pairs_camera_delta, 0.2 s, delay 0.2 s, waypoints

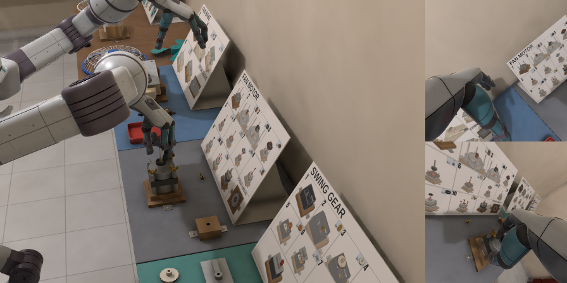R -162 29 1606, -6 93 36, 80 26 -54, 22, tips 21 30 153, 22 91 155, 9 54 93. L -104 -318 1775, 2 84 54, -100 5 -3, 119, tips 22 14 152, 30 -130 154, 6 -130 154. Camera 1004, -2 -84 -54

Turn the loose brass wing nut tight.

R: position x=+13 y=-12 z=+17 rotation rx=-0.1 ry=-0.1 rz=+0.1 grip=-4 thumb thumb_x=+0 thumb_y=+1 thumb_z=+0 index index_x=+0 index_y=-8 index_z=-1 middle middle_x=+0 middle_y=+0 middle_z=+0 | L: position x=+0 y=+0 z=+1
